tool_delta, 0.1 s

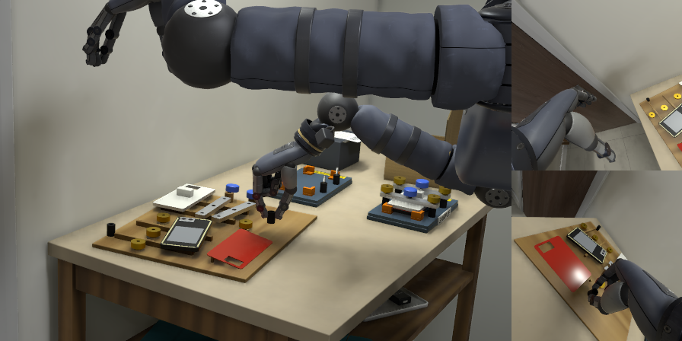R 60 522 1472, 0 100 0, -100 0 10, 2, tips 15 34 124, 16 57 125, 7 44 66, -9 41 58, -21 41 53. L -164 221 1255, 0 100 0, 95 0 -30, 96, tips 15 12 123, 21 -106 124, 4 -106 125, -13 -107 122, -28 -104 102. Base. Camera 578, 2 29 96, 100 -6 0

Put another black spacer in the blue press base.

R467497466500500500498t501511497i502490497m500500498r499501499l500501498 L500500500 B500500500
